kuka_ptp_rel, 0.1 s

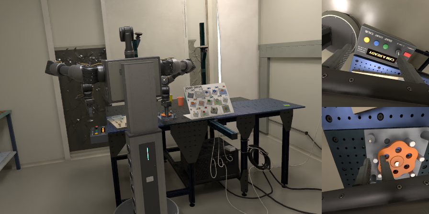R joints 90 55 -123 121 -61 -16 59, 384 -364 56, 0 0 -100, 100 6 0, 21. L joints 102 39 -117 128 -69 -5 85, 413 265 148, 0 0 -100, 100 0 0, 102. Torso joints 785. Base. Camera -1632 426 574, 92 -34 -20, -36 -93 -7

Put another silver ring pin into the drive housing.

R: PTP_REL {A1 1.87, A2 -0.83, A3 0.01, A4 1.81, A5 -1.25, A6 0.90, A7 2.71}
L: PTP_REL {A1 0.08, A2 0.06, A3 0.02, A4 -0.02, A5 -0.02, A6 0.12, A7 -0.07}
